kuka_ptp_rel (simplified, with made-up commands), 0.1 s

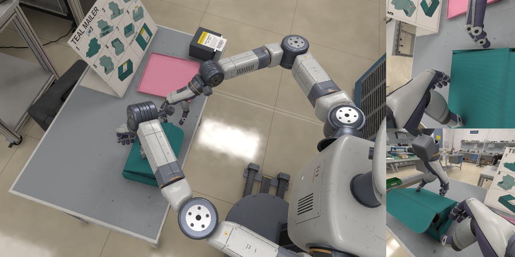R joints 71 60 -76 102 90 -36 31, 588 -170 83, -5 56 -83, 96 25 11, 43, tips 15 17 124, 18 73 125, 4 77 126, -12 77 122, -28 79 109. L joints 89 -6 -85 41 71 -83 4, 672 -26 82, -18 46 -87, -74 53 43, 87, tips 15 4 124, 21 -98 125, 4 -97 125, -12 -98 121, -28 -98 106. Torso joints 587. Base. Camera 435 288 994, 7 -44 -89, -95 -30 7

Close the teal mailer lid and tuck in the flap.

R: PTP_REL {A1 0.23, A2 2.22, A3 -0.60, A4 4.70, A5 -5.64, A6 -0.67, A7 5.98}
R: GRIP(44.2)
R: SET_index({index_x 0.8, index_y 1.4, index_z 0.0})
L: GRIP(83.6)
